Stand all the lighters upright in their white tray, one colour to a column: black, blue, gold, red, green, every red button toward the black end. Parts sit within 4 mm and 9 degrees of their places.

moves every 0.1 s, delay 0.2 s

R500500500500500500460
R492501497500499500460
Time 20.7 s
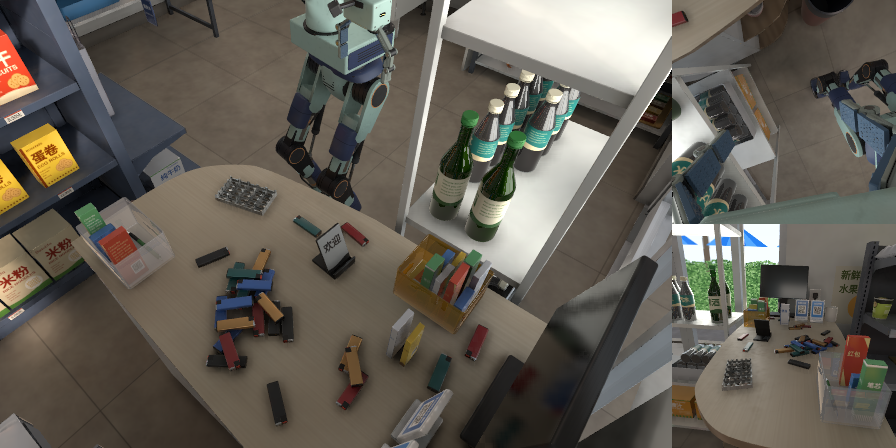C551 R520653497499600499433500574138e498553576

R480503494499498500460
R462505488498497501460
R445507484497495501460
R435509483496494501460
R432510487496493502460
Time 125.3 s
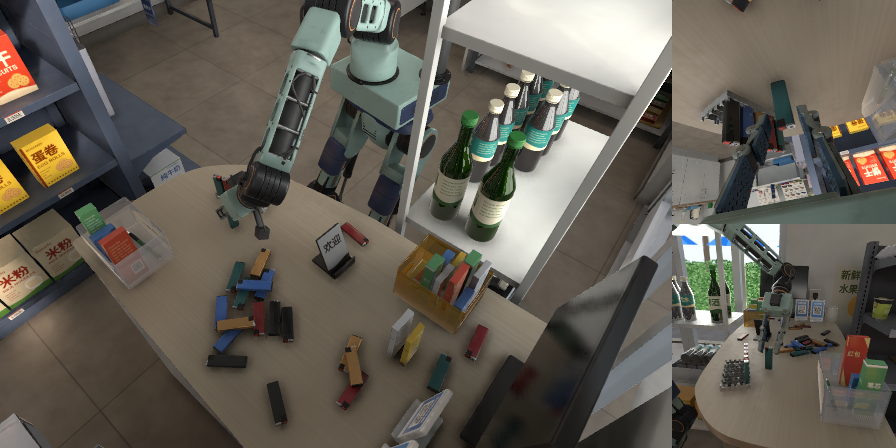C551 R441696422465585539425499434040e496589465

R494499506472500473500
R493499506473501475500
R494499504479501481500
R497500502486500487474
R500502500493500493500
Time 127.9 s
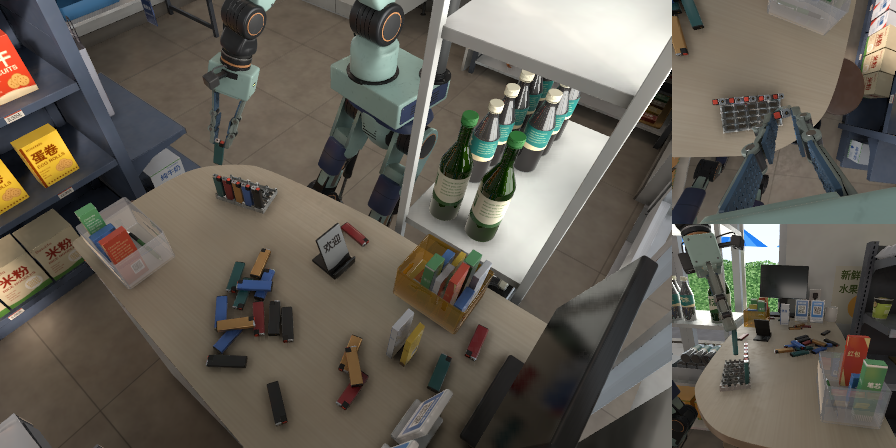C551 R436674456472593477406478528022e506555515

R497535502486506490500
R497524499491504494500
R498513496496501498500
hold
R500501498
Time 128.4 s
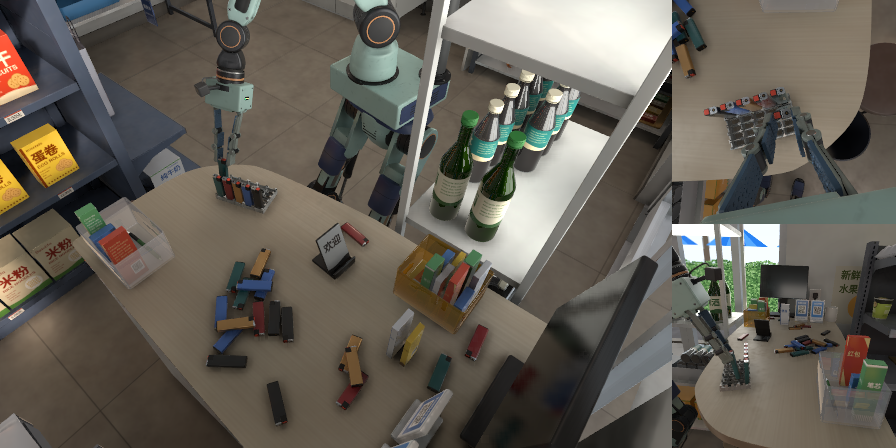C551 R433690458482589458408500540022e488561523

hold
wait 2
R500502499
R500503499
R500504501
R501504502501500500500
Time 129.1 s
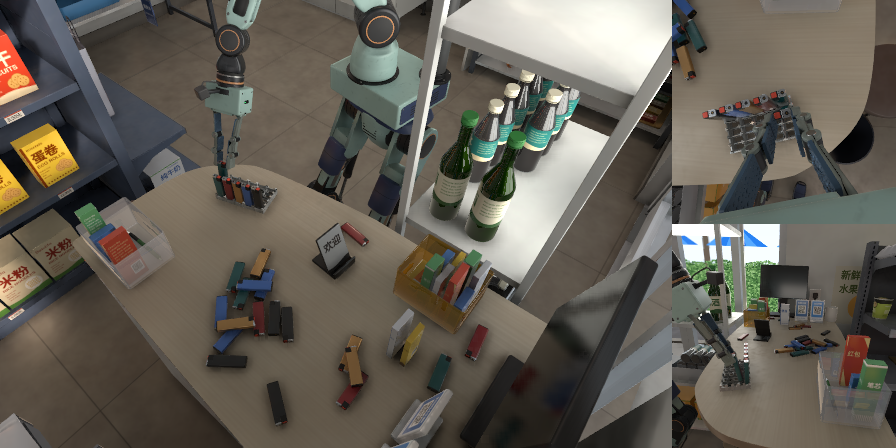C551 R433692457482589458408500539022e487561523

R500504500503499499500
R499503497505499498500
R498503495507500498500
R499503496507501498500
R499503496507500498500
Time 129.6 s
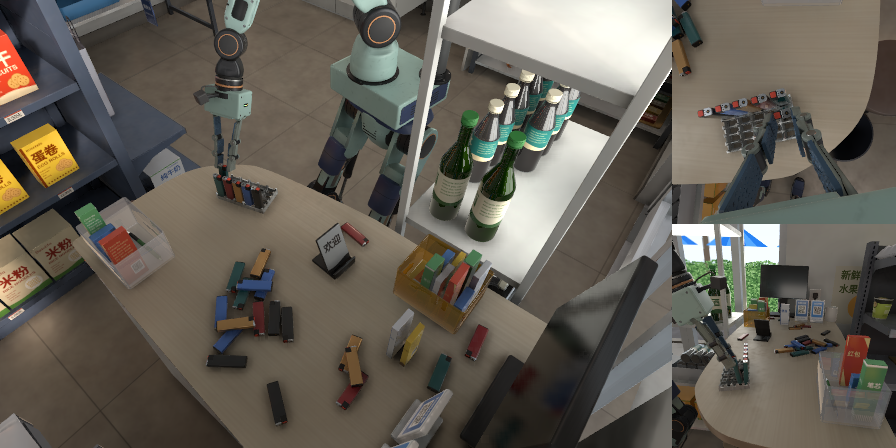C551 R433693457484591463408500538022e487562516

R498502496506500498500
R498502495506500498500
R498501495505500498500
R498500495504500499500
hold
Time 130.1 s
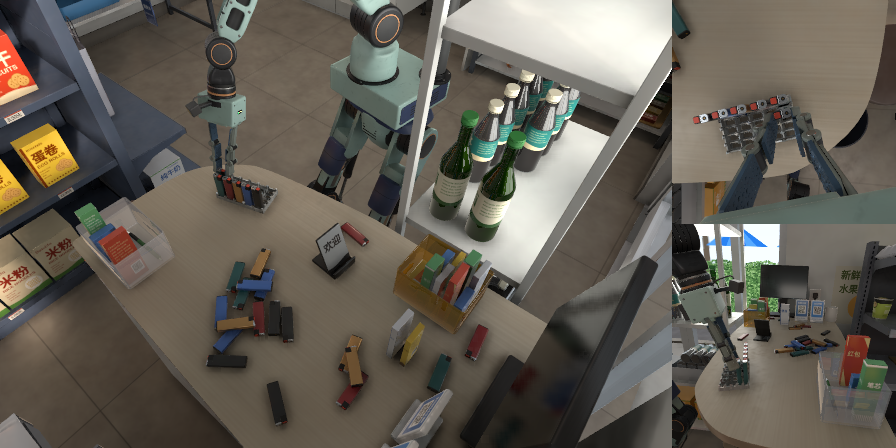C551 R432695454489596474408500539022e489564506

hold
R500500500
hold
R500500500500500499510
R500500500500500499506
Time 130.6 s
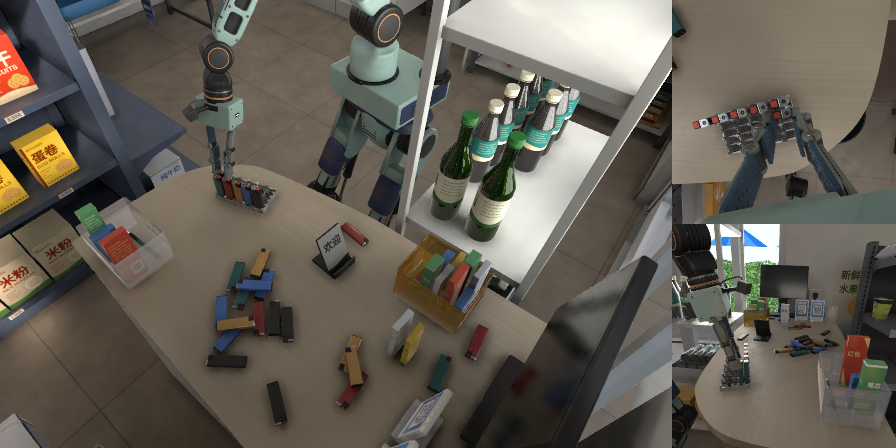C551 R432695453489597476408499539022e489564504

hold
hold
hold
R500494502
R501485503500500501505
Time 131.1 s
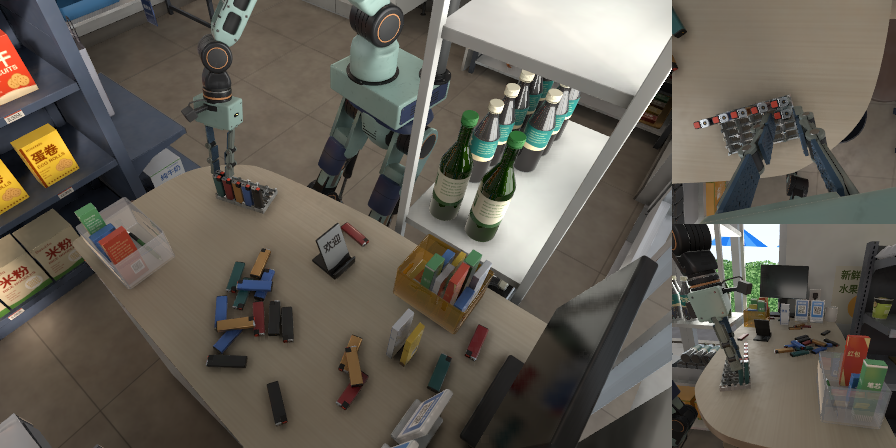C551 R432695453490597476408500539029e489565504

R504474500501493505500
R507467493503483510500
R509472478507473514500
R512484463509467517500
R514493449510466518500
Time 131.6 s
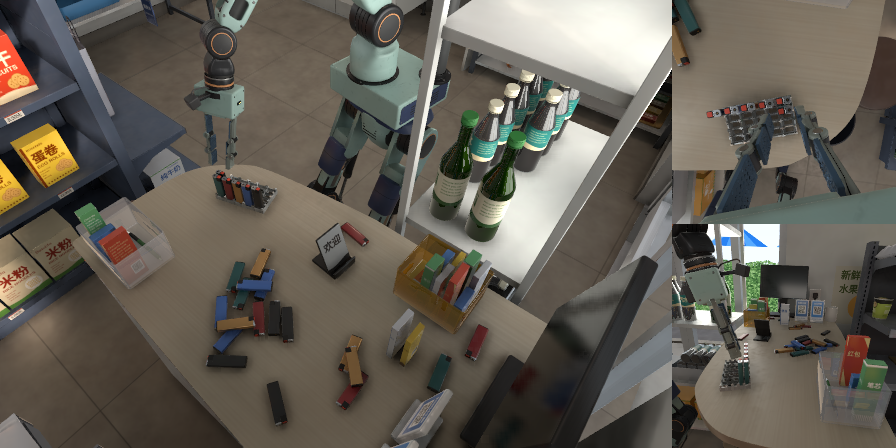C551 R434683452483596477403489522034e499559507

R516496441510469517500
R518498436510473515500
R517499437510476513500e515516459
R517499436510477512500
R517500436510478512500
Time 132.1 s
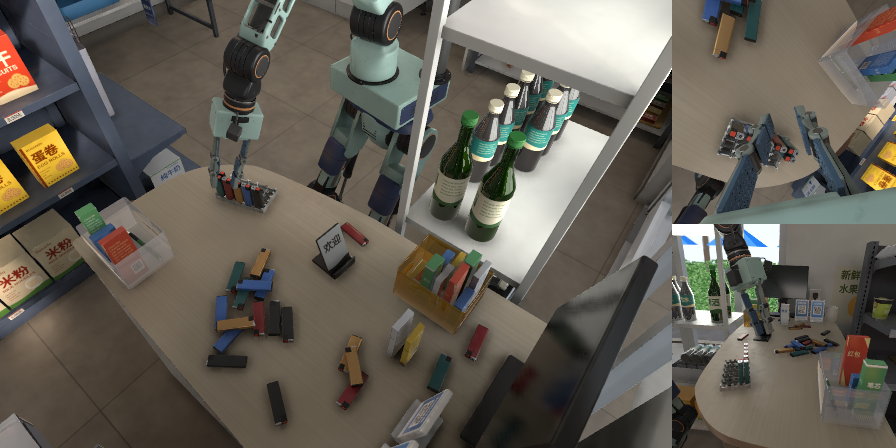C551 R442679421467593482416462461033e507564489

R517502437511478512500
R518504437511477511500
R518507437513477512500
R517510437514476513500
R517519439517473514500
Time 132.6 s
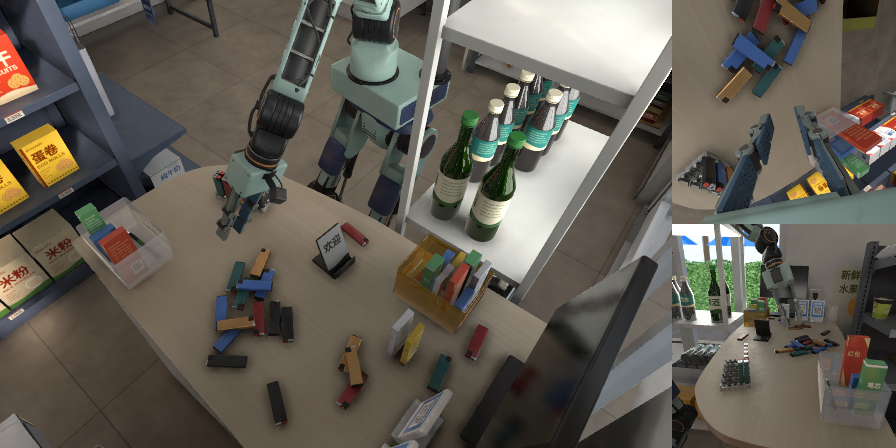C551 R451680386455588485450461423034e512581466

R514527446520471515500
R512540457522471514500
R508549470521473514500
R504540484514482510500
R501520495505493504500
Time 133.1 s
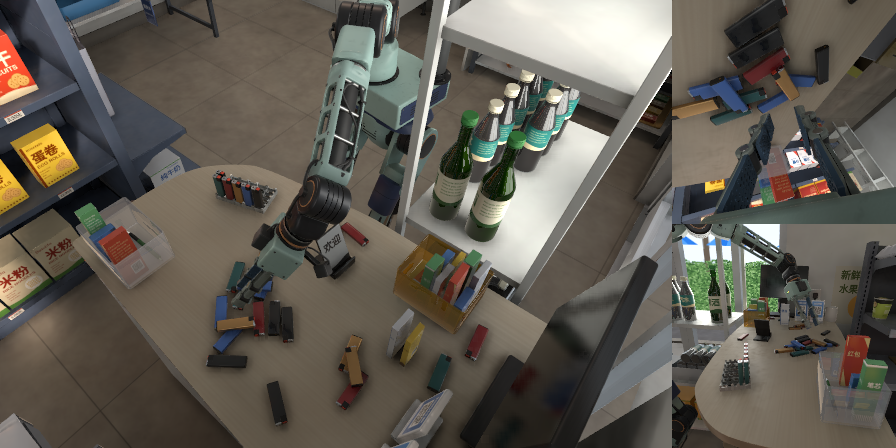C551 R458694358440579491503491400034e517617445

R499507500
hold
hold
hold
R499500500
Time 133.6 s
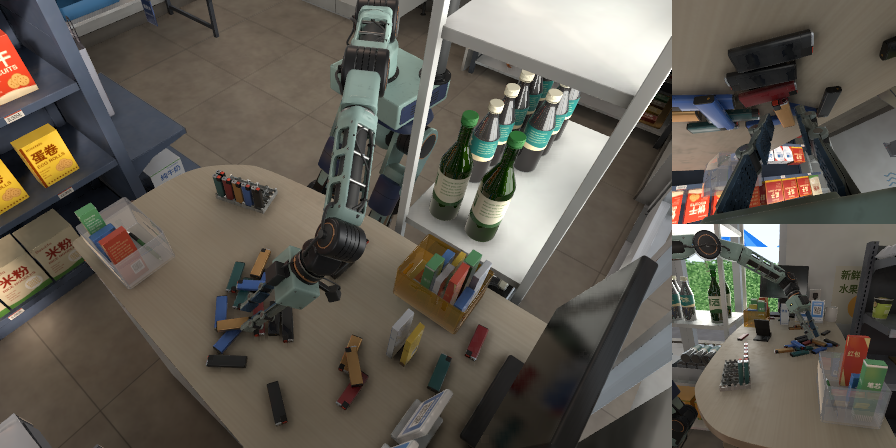C551 R459703355436576491514500401034e518623444

R499502500
R499504500
R500505500
R500505500
R500505500
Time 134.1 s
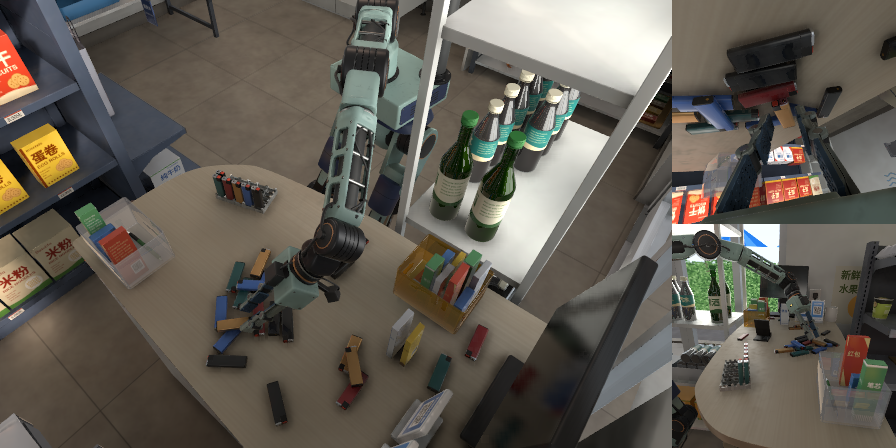C551 R459704355436576491514500401034e517623443

R500506500
R500506500
hold
R500501500
R500500500500500500480
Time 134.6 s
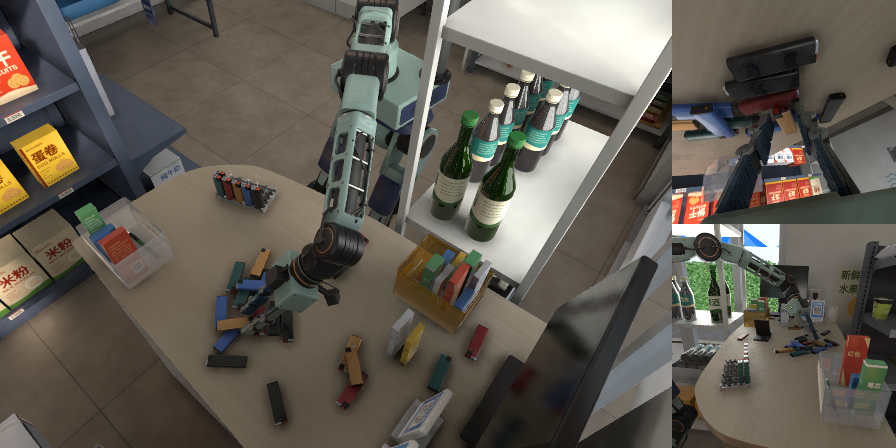C551 R459707355436576491514500401034e518625443

hold
hold
hold
hold
hold
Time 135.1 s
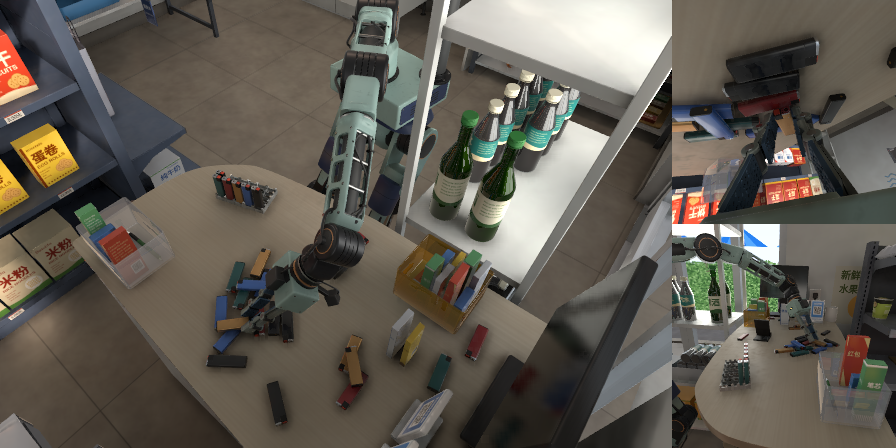C551 R459707355436576491514500401023e518625443

hold
hold
R500492500
R499481501498501499500
R498464505487508496500
R495452511476516492500
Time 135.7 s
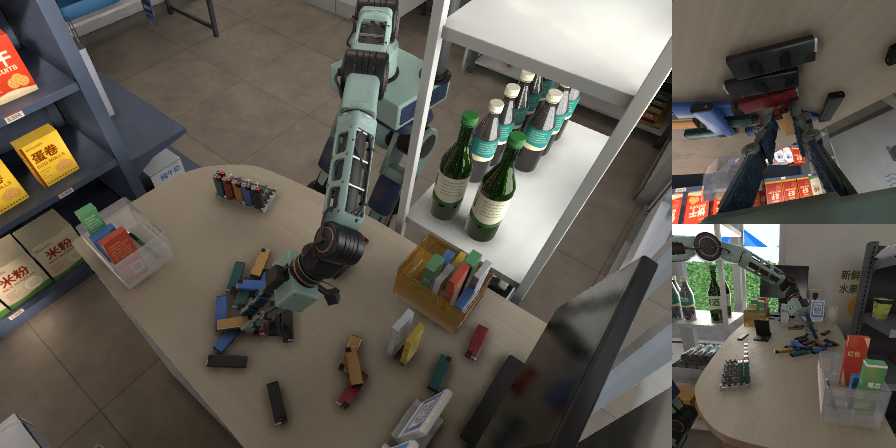C551 R459703355436576490514499401022e518622444

R493452519470521489500
R490462525469523487500
R488475532470523484500
R486485538471522483500
R483491544471523481500
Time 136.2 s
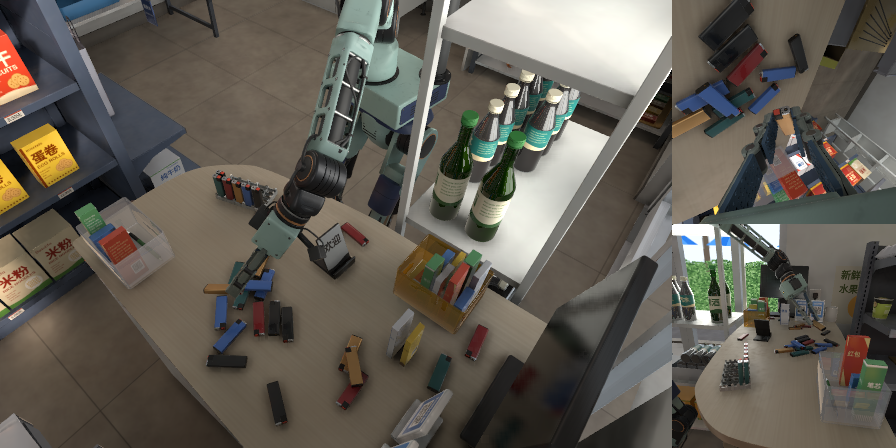C551 R454682366445578470474449418022e518586460

R483496546472522480500
R482500548473522478500
R482504547474522476500
R482507542476521475500
R484509538478519474500
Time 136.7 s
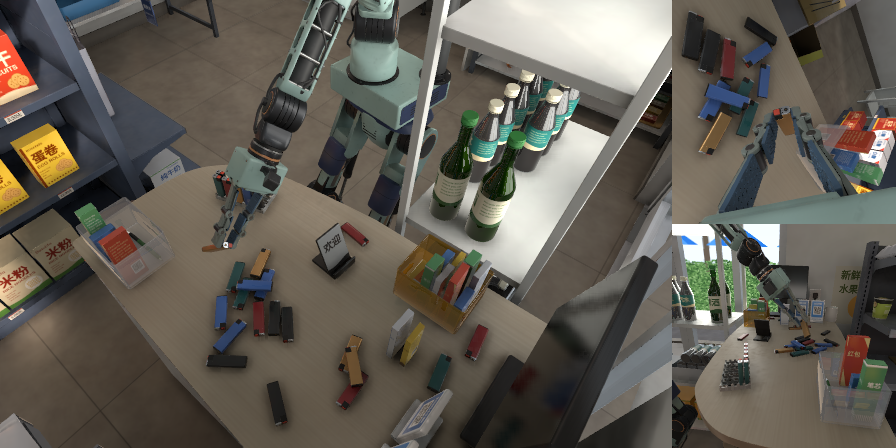C551 R445680392457574448426438473022e515569478

R488513531479518473500e448497533
R490518525478518471500e448506527
R493527518480517471500
R494531513483514473500
R497524506490508483500
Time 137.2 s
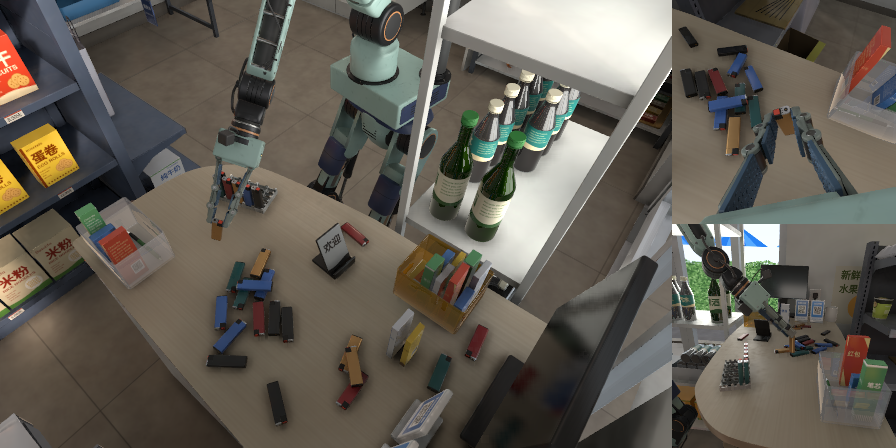C551 R439689408472567431404483523022e488570493

R499515502
R501510500
R500508500501500501518
R500505500
R501502500500500500500
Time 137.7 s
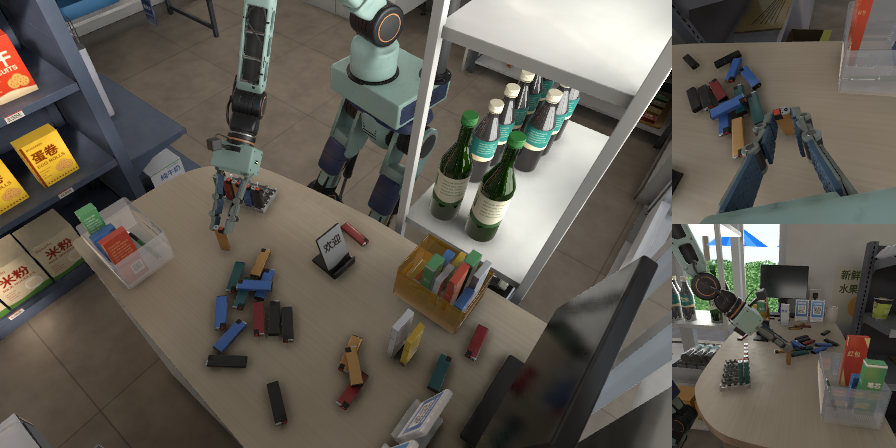C551 R438698410476564427405500531022e479576494

hold
hold
hold
R500499500504500499500
R500499499509500497500
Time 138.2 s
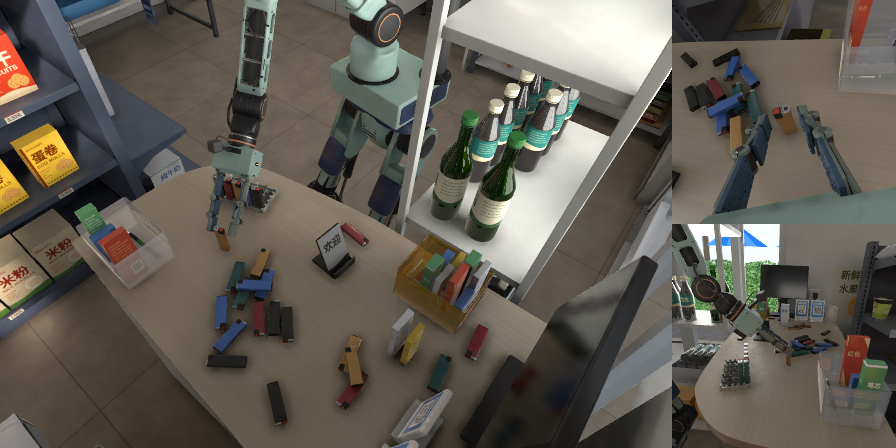C551 R438698410476564427405500531040e479576493

R501498499513500495500
R501499499516500495500
R499498500516500496500
R497496500515500496500
R496495500511500497500e470521522
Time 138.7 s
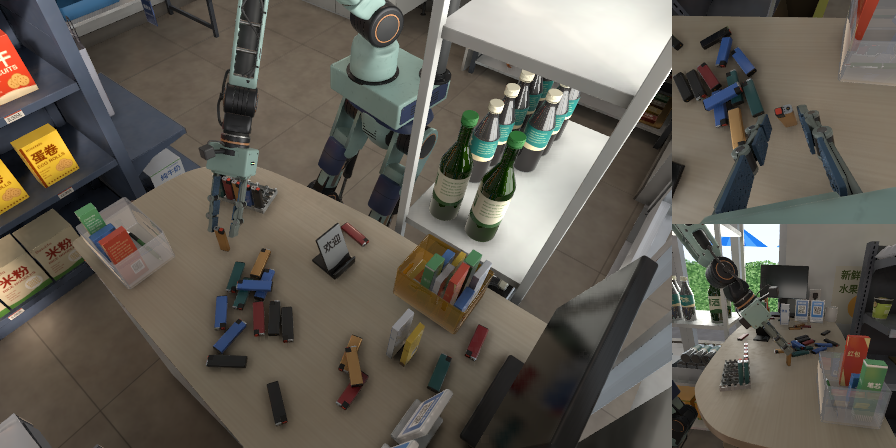C551 R438698409482582445405499531041e472577503

R500497499508500497473
R502499499505500498500
hold
hold
hold
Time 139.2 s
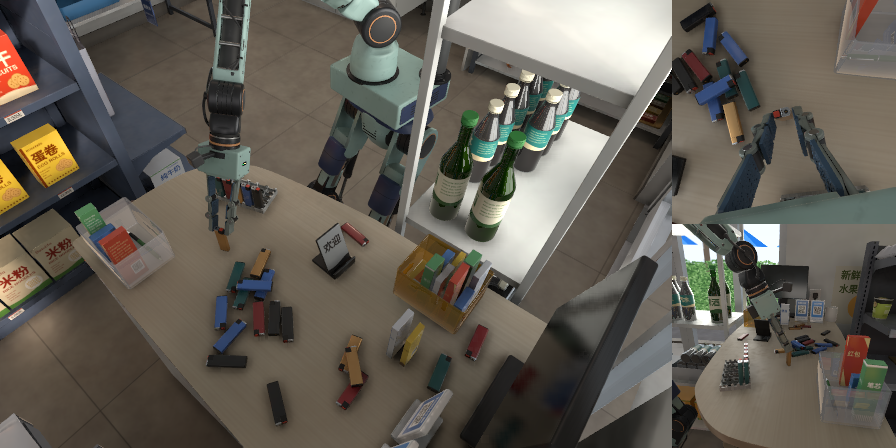C551 R437696409485589457405499531023e463583509

hold
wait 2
R501491501
R503480505
R512465518499500500500
R523455532498501500500
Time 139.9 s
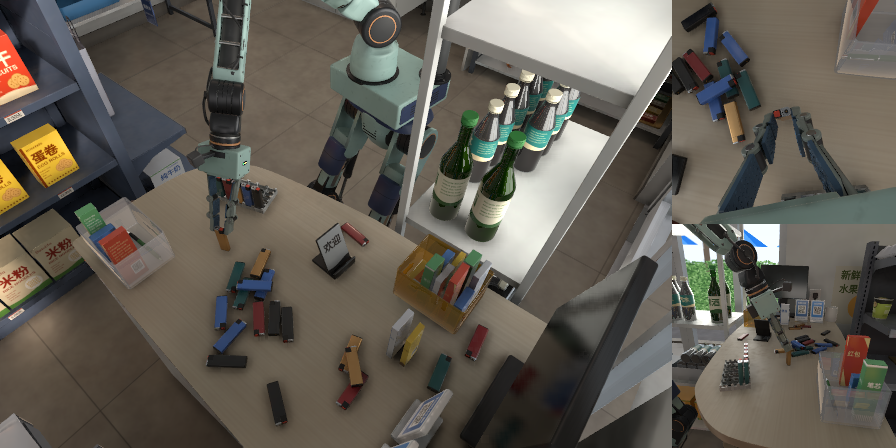C551 R438694410485589457405499531022e465581511

R529453541498501501500
R529458544498501501500e540466549
R523469542498501500500e537475545
R517479538498501499500e537480535
R515485535498500500500e536484530
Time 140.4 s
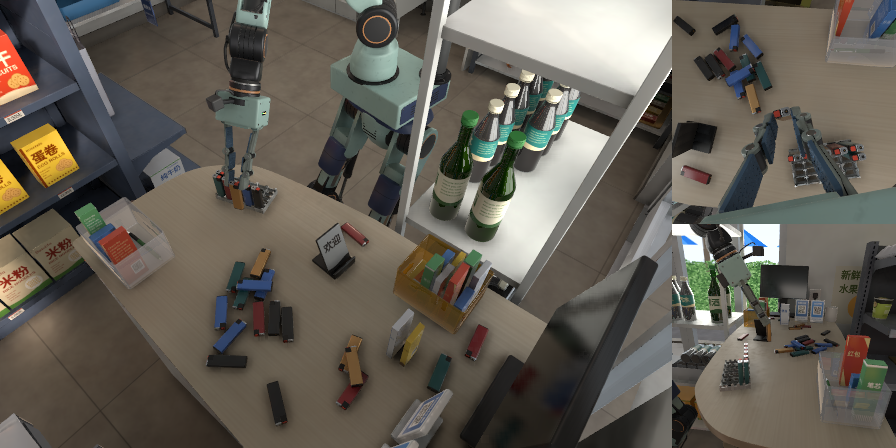C551 R451671429481587453406498534022e486561533

R512491534498500500500e530491531
R510494536497501500500e523497536
R507499540496501501500e518502543
R504509549495502501500
R498520545494502501500
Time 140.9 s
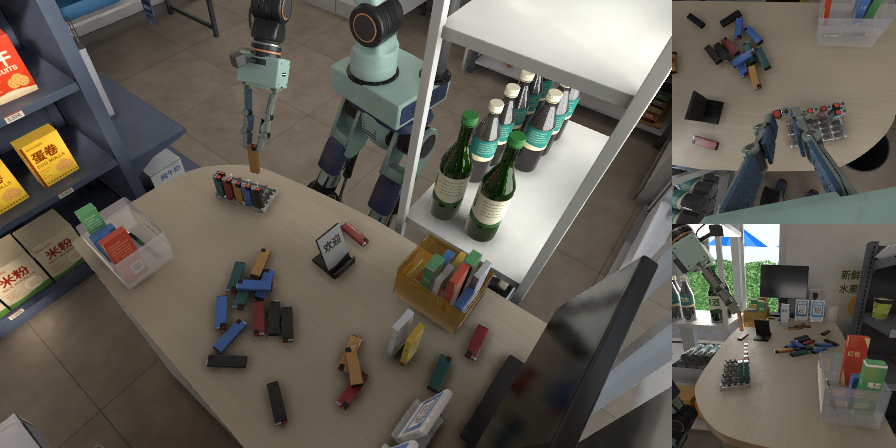C551 R458666449480584450406499535022e502557552

R490527521495502501500
R484531497498501501500
R482530487500501501500
R483526486
R483525484499502501500
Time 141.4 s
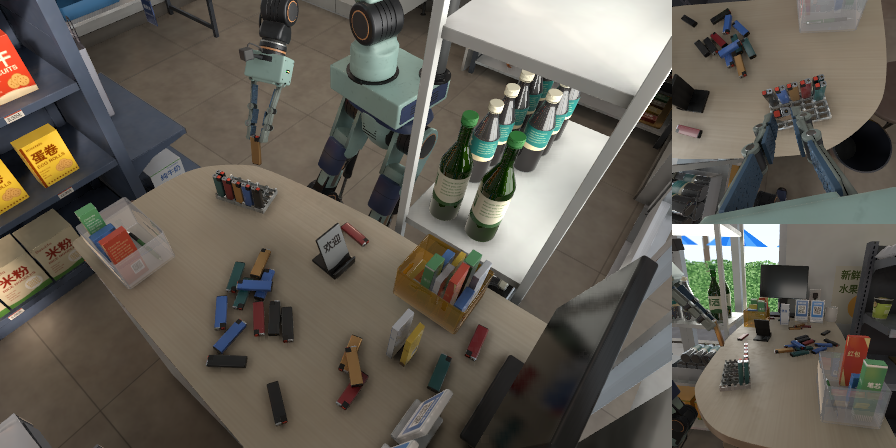C551 R454679461477579443407500537022e495560552

R483526483e473509462
R488520487500501501500
R494512493
R498505497
hold
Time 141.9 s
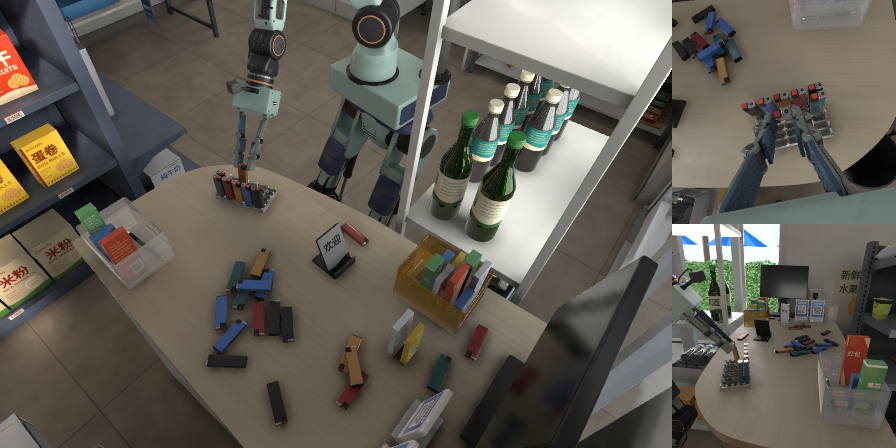C551 R446691453476578442408500539022e482564536

hold
hold
hold
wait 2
R500502500500500501500
R500503501
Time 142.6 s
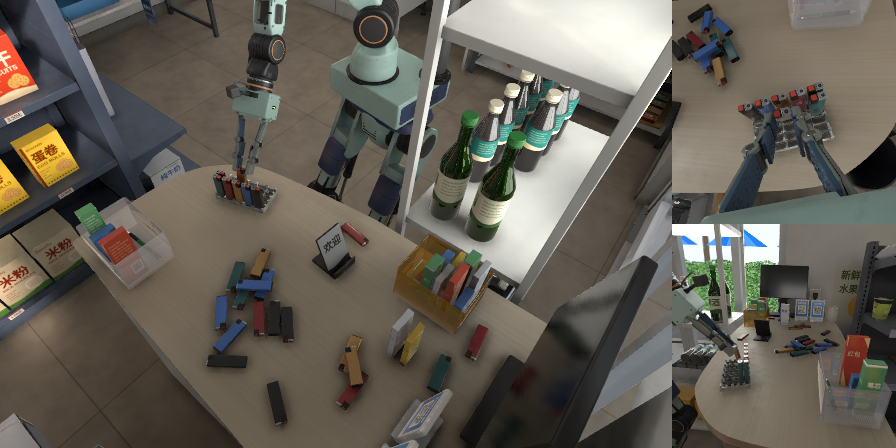C551 R446692453475578442408500539022e482564535

R501504501
R501504501502500499500
R500504499504500498500
R498503497506500498500
R498503496507500497500
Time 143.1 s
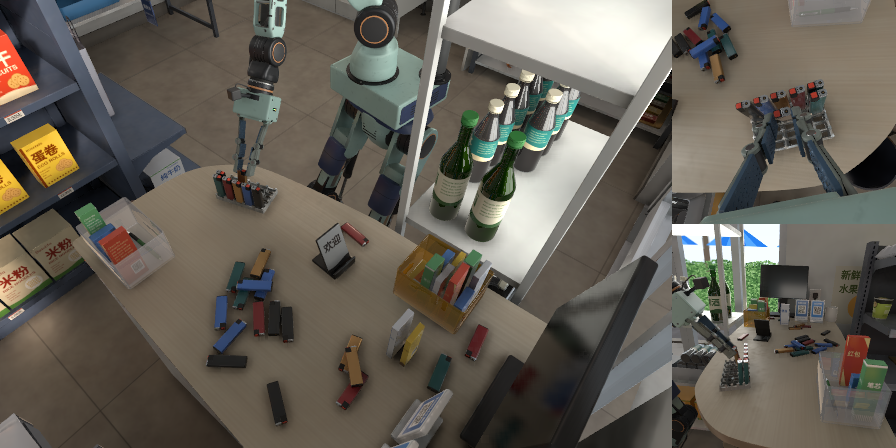C551 R446694453476579444408499539022e482564533

R499503496507500497500
R498503496507500498500
R498502495506500498500
R498501495505500498500
R498500496504500499500
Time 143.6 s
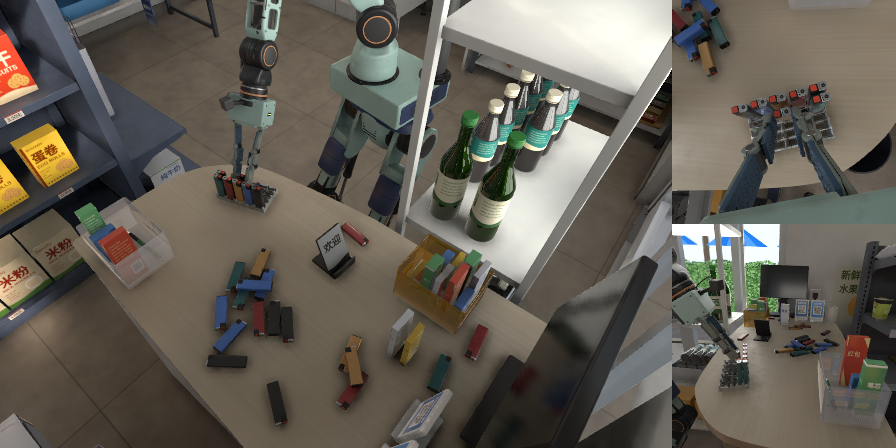C551 R445696450480587455408499539022e483563526

R499499496502500499500
hold
hold
hold
hold
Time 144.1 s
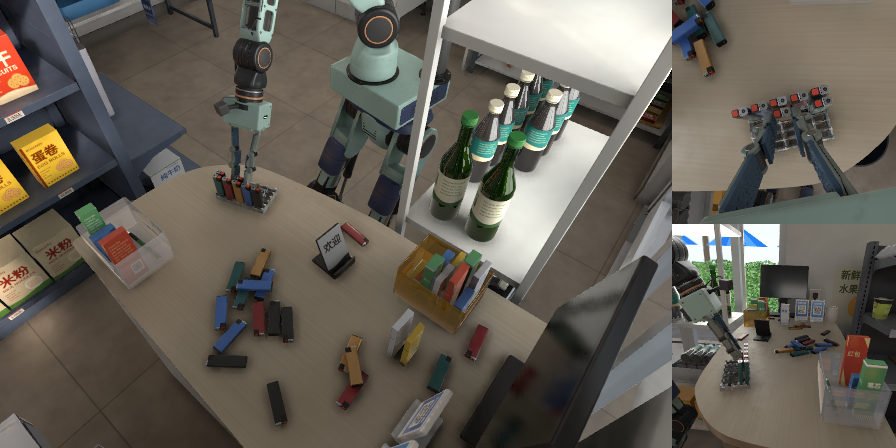C551 R444695449482589458408499539022e483563524

R500500500500500500510
R500500500500500500506
hold
hold
R500496501
R501489504
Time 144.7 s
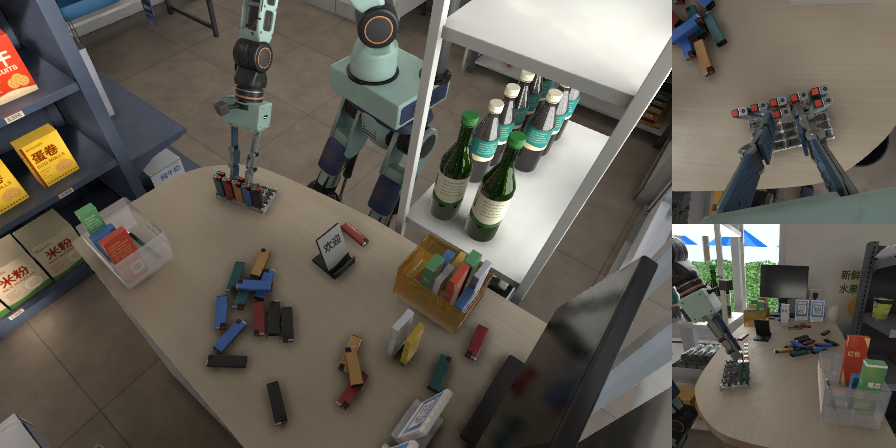C551 R444695449482589458408499539029e483563524

R507478506502496500505
R513466504504488501500
R525466496506481502500
R541478484508476502500
R552489474508474501500
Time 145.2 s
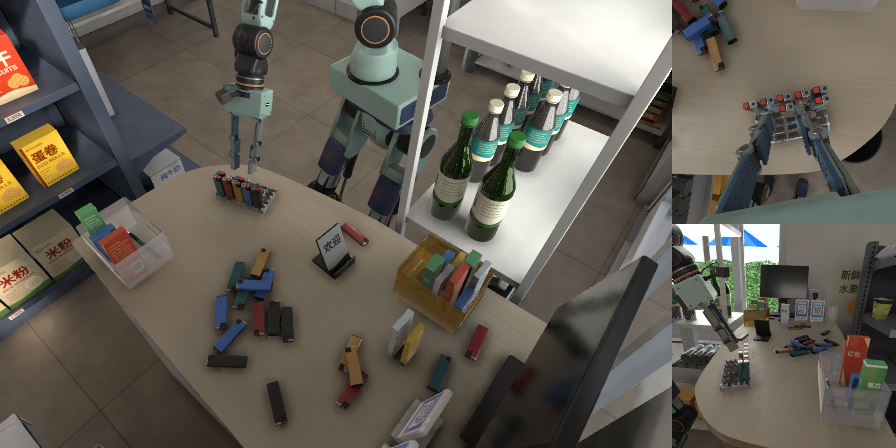C551 R449684451485590460404496528034e491559533

R555495471507476500500
R556498471505479500500
R557500472504481500500
R556504473504481499500
R555508473503480499500
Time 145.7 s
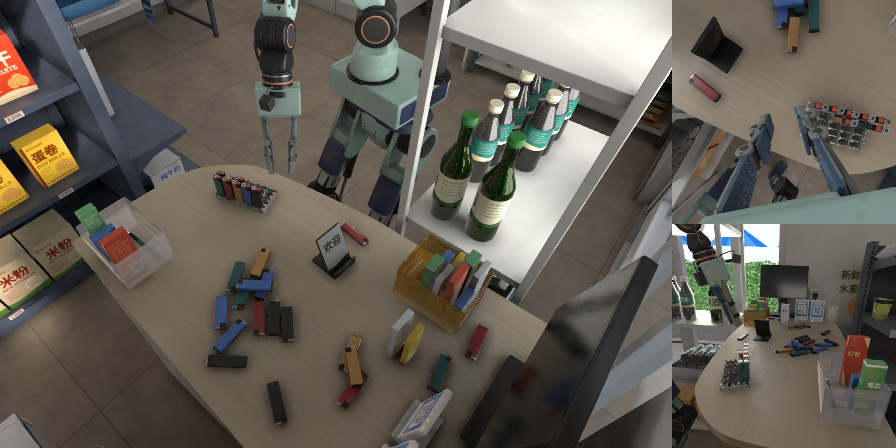C551 R477680437498595469401493484034e493558523

R550518475503479498500
R543531478503477498500
R532543483502478498500
R521551489501481498500
R512544494500486498500
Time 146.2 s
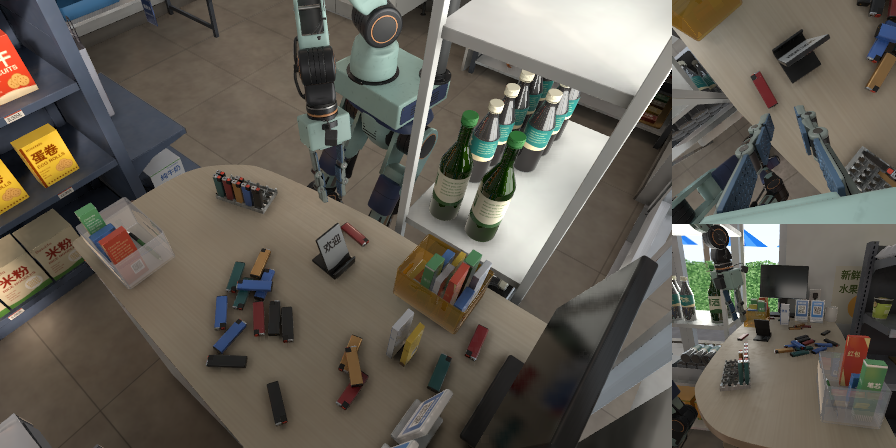C551 R504690422511597478416497446034e483569502

R504526498
R500511501499499500500
hold
hold
hold
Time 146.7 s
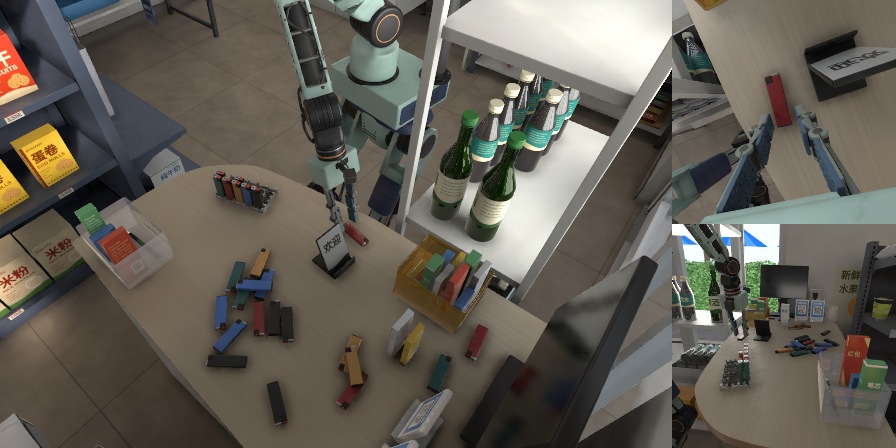C551 R508706420517597481426500433034e478577493

R499500500
hold
R500501500
R500503501
R501506502
R501508502
R501508501e498504496
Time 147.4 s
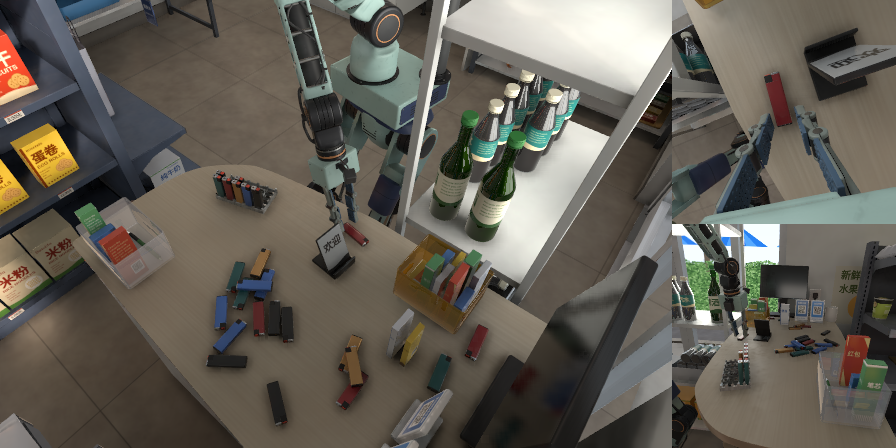C551 R508707420517597481426499433034e478578493

R500507500e498504496
R500506500500500500480e499503496
R500504500e500502498
Re500501499
hold
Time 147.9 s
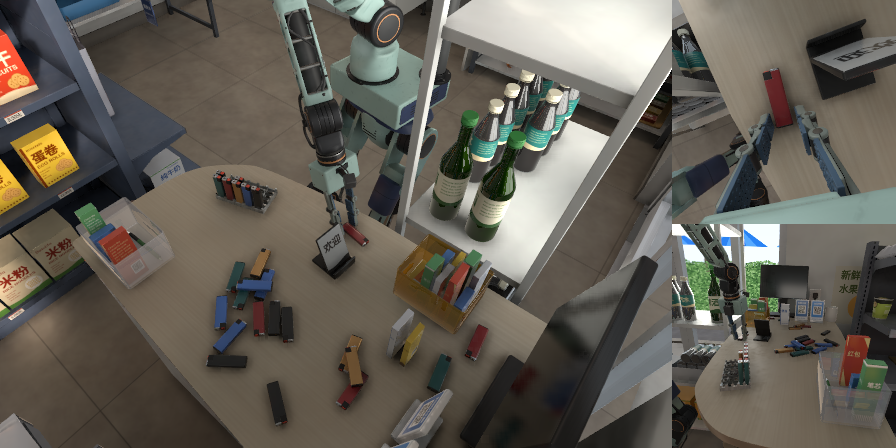C551 R508711421517597481426499433031e477579491

hold
hold
R501499500
R501492500
R496484502
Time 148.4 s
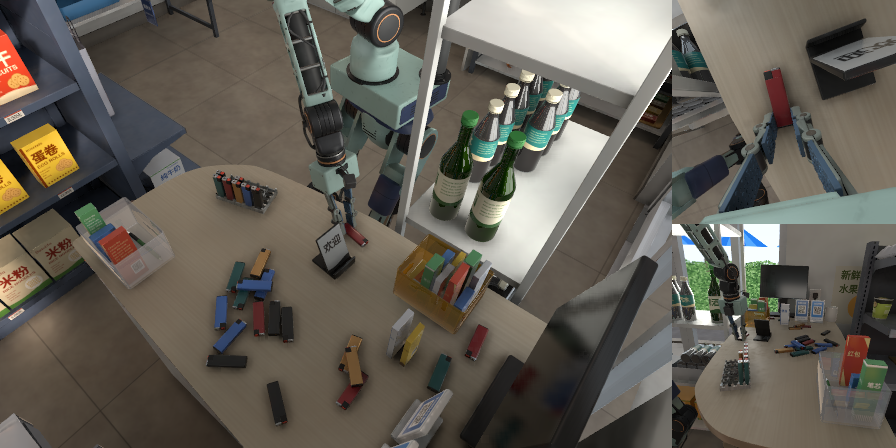C551 R508711421517597481426499433022e477579491

R475484511500497500500
R453489520500494500500
R440495524500493499500
R439500525500492499500
R443506524500493500500e471520536
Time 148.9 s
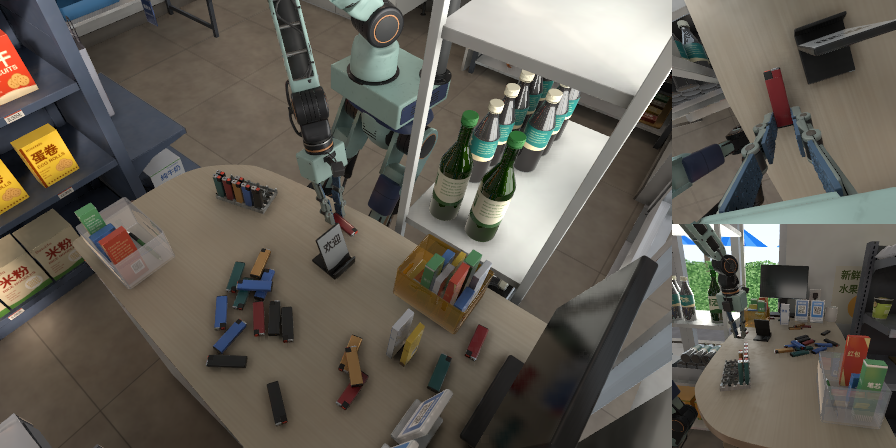C551 R495704427517597482430499429022e468580506

R451510521500494501500
R472511512500496501500
R490511504
R499509500
R501507500501500501511
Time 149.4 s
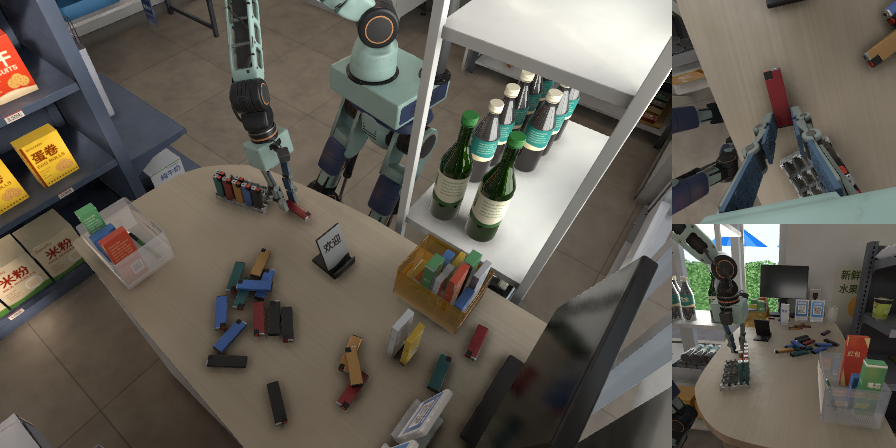C551 R471708438520597484438500422022e457588518

R501504500500500500500
hold
R500500500
hold
hold
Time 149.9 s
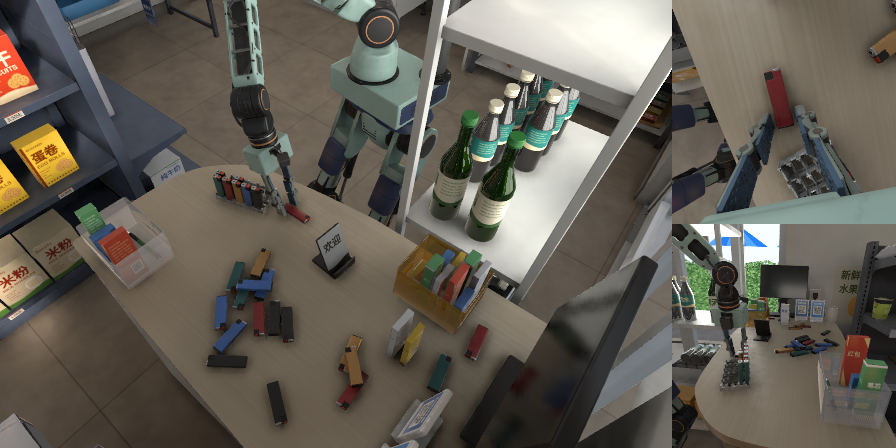C551 R471711437519597484438499422034e457589517

R500493500
R501486499502500502500
R509485494509500510500
R517488487515500519500
R520491483518500524500e550480433
R519494484519500524500
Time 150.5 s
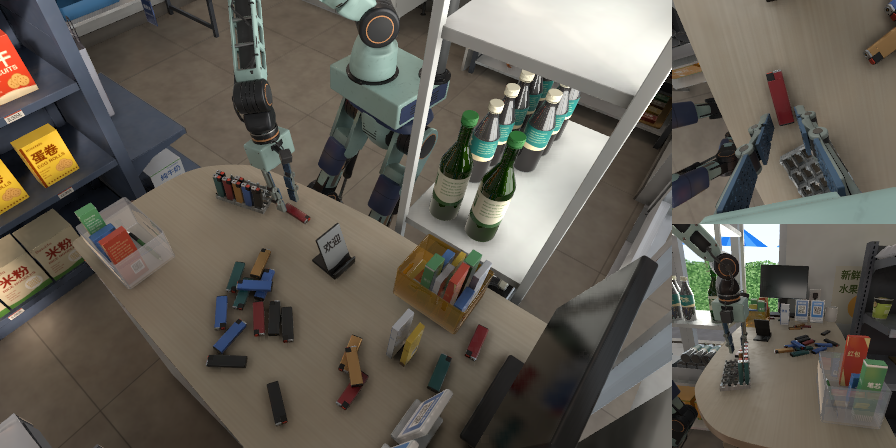C551 R473706436510599493438500422034e468580505

R519500485519500524500
R519504484518500524500
R513507490511500516500
R504508497504499506500
R499506502
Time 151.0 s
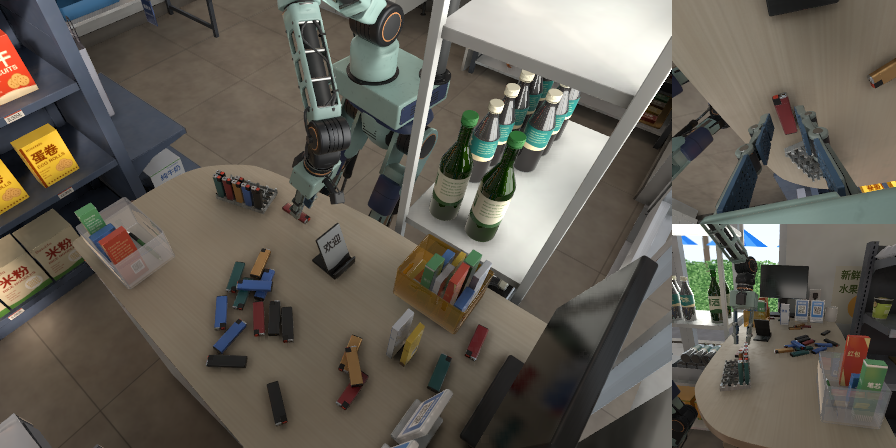C551 R484704426468592525437499422034e489585473

R500502500
hold
hold
R499505500
R499510499500501500500
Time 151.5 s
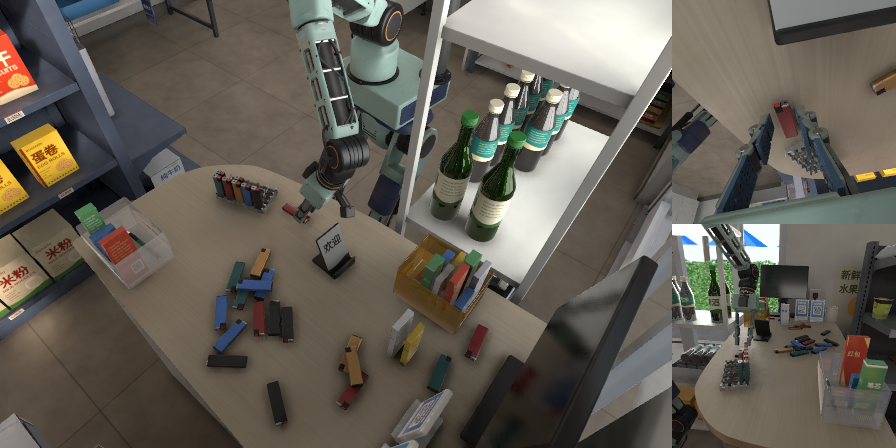C551 R484706426466590526438499422034e489586471

R499510499
R500508500500500500480
hold
hold
hold
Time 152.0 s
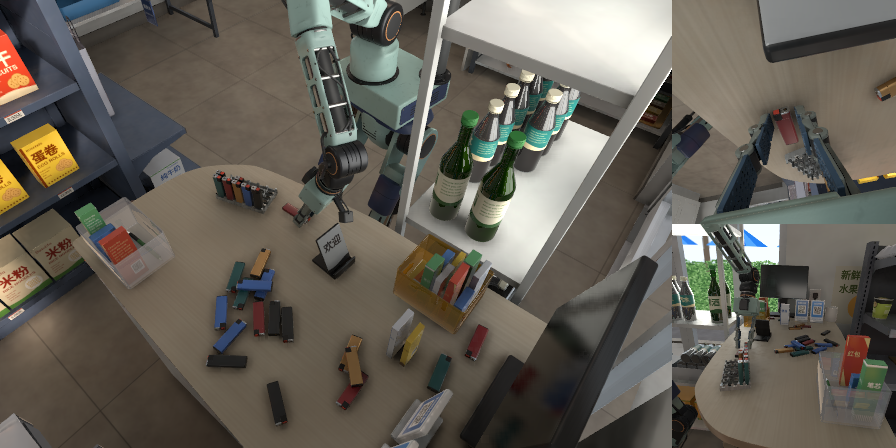C551 R484710426466590526437499422031e489589470

hold
hold
R500499500
R500492500
R499482500498501499500
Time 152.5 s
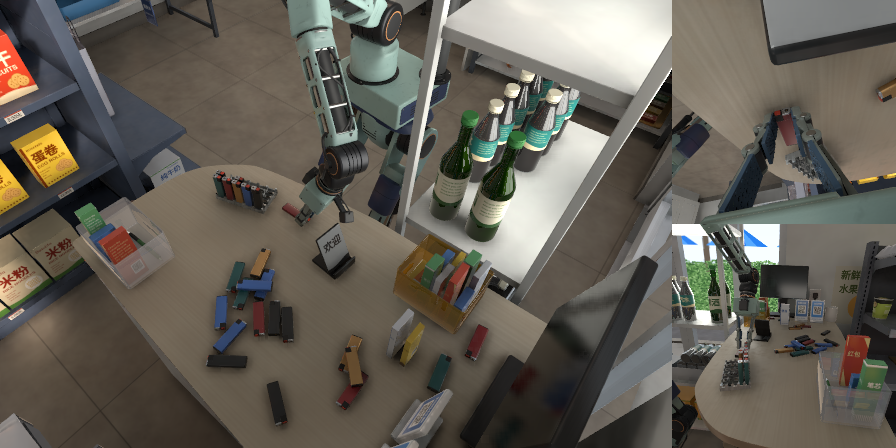C551 R484710426466590526437499422022e489588470

R496473503485503495500e492466540
R493469507472505490500
R491473510468507487500
R492482508469509485500
R492490507469510483500
